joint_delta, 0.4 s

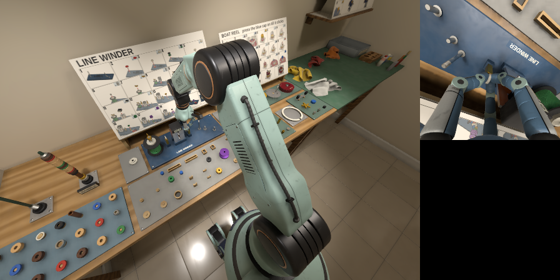R joints 0 35 85 -1 50 -91, 550 -7 75, 1 -1 -100, -3 100 -1, 2, tips 0 -10 147, 7 5 145, -7 5 146. Torso joints 246. Base. Camera 37 171 669, 50 -32 -80, -53 -85 0

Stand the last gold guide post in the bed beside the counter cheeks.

R500505499500497500498t500499500i499500500m501500500
